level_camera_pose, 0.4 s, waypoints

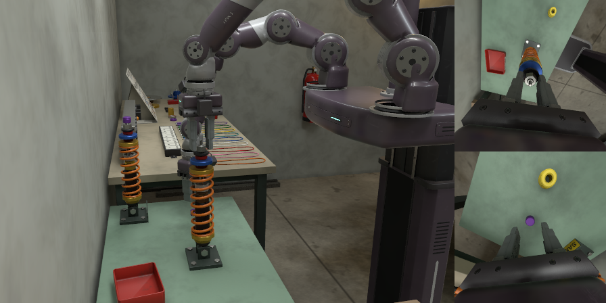R -110 504 1247, 1 100 0, -54 0 -84, 46. L -64 262 971, 0 100 -1, 94 0 33, 30. Base. Camera 1274, 0 28 96, 100 0 0
R473626562501600500446500416046 L484565493500600499594500533030 B500500500

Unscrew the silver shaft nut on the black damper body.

L484566493500600499586500449030
